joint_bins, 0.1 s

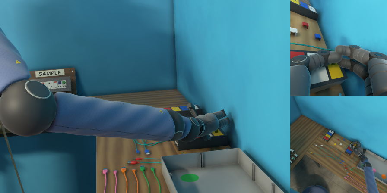R joints 30 48 -54 84 -8 15 109, 899 -231 85, 66 71 -23, 71 -51 48, 0, tips 0 -5 158, 15 2 160, -15 8 162. Torso joints 861. Base. Camera 340 -1481 537, 23 94 -24, 97 -25 -6

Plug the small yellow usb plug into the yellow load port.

128 128 128 128 128 128 128 0 128 120 131 128 137 130 128 136 130 128 128 128 128
